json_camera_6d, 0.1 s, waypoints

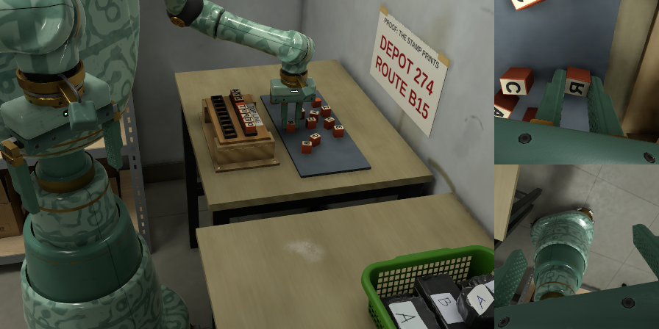R -214 18 654, -2 81 59, -66 44 -61, 110. L 115 -111 1395, -1 81 59, -100 5 -7, 23. Base. Camera 760, 2 -81 -59
{"right": {"position": [-0.214, 0.018, 0.654], "rotation": [0.753, 0.401, -0.521, -0.657, 0.436, -0.614], "gripper": 0.110}, "left": {"position": [0.115, -0.111, 1.395], "rotation": [0.086, 0.587, -0.805, -0.996, 0.047, -0.073], "gripper": 0.023}, "base": [0.000, 0.000, 0.000]}

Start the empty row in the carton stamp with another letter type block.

{"right": {"position": [-0.213, 0.018, 0.654], "rotation": [0.753, 0.401, -0.521, -0.657, 0.436, -0.614], "gripper": 0.110}, "left": {"position": [0.116, -0.116, 1.391], "rotation": [0.087, 0.590, -0.803, -0.996, 0.043, -0.077], "gripper": 0.000}, "base": [0.000, 0.000, -0.001]}
